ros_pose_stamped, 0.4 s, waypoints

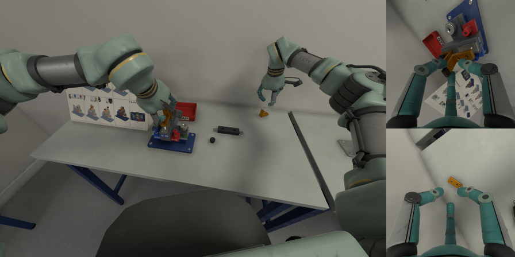R 617 -468 103, 7 -27 -96, -25 93 -28, 32, tips 0 -24 147, 21 12 146, -21 12 146. L 494 28 200, 50 -16 -85, -81 25 -53, 24, tips 0 26 147, 16 -7 148, -16 -7 148. Base. Camera 106 -14 503, 68 -10 -72, -15 -99 0
right_pose: {position: {x: 0.6174, y: -0.4679, z: 0.1028}, orientation: {x: -0.131, y: 0.981, z: -0.140, w: 0.015}}
right_gripper: {position: 0.0317}
right_thumb: {thumb_x: 0.0000, thumb_y: -0.0241, thumb_z: 0.1466}
right_index: {index_x: 0.0206, index_y: 0.0118, index_z: 0.1462}
right_middle: {middle_x: -0.0207, middle_y: 0.0116, middle_z: 0.1465}
left_pose: {position: {x: 0.4942, y: 0.0282, z: 0.2002}, orientation: {x: -0.570, y: 0.774, z: -0.222, w: 0.161}}
left_gripper: {position: 0.0244}
left_thumb: {thumb_x: 0.0000, thumb_y: 0.0258, thumb_z: 0.1468}
left_index: {index_x: 0.0158, index_y: -0.0071, index_z: 0.1481}
left_middle: {middle_x: -0.0161, middle_y: -0.0071, middle_z: 0.1481}
base: {forward: 0.0000, left: 0.0000, turn_left: 0.000}

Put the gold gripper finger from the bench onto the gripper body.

right_pose: {position: {x: 0.6168, y: -0.4644, z: 0.0539}, orientation: {x: -0.135, y: 0.981, z: -0.137, w: 0.021}}
right_thumb: {thumb_x: 0.0000, thumb_y: -0.0234, thumb_z: 0.1464}
right_index: {index_x: 0.0197, index_y: 0.0111, index_z: 0.1462}
right_middle: {middle_x: -0.0212, middle_y: 0.0112, middle_z: 0.1464}
left_pose: {position: {x: 0.4942, y: 0.0281, z: 0.2002}, orientation: {x: -0.570, y: 0.774, z: -0.222, w: 0.161}}
left_gripper: {position: 0.0106}
left_thumb: {thumb_x: 0.0000, thumb_y: 0.0259, thumb_z: 0.1468}
left_index: {index_x: 0.0080, index_y: -0.0056, index_z: 0.1452}
left_middle: {middle_x: -0.0084, middle_y: -0.0056, middle_z: 0.1453}
base: {forward: 0.0000, left: -0.0001, turn_left: 0.000}
